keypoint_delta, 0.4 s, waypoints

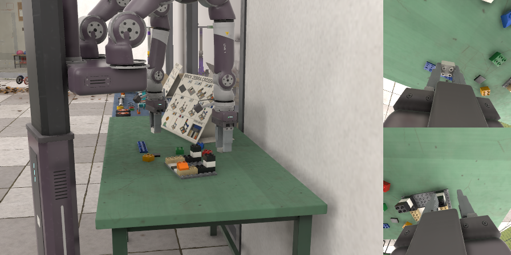R 105 380 1430, 0 100 0, 35 0 -94, 49. L -152 402 1814, 0 100 1, 48 1 -88, 31. Base. Camera 480, 0 22 98, 100 0 0

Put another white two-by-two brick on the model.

R551535478499501500499501500 L570487397485500523516501473 B500500500
